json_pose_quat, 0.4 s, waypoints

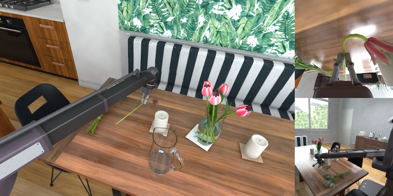R 615 705 814, -19 -32 -93, 87 -49 -1, 5. Camera 641 -122 1540, -1 77 -64, 100 5 6
{"arm": {"position": [0.615, 0.705, 0.814], "rotation": [0.092, 0.846, 0.497, -0.169], "gripper": 0.005}}

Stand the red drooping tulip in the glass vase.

{"arm": {"position": [0.615, 0.704, 0.913], "rotation": [0.092, 0.846, 0.497, -0.168], "gripper": 0.003}}
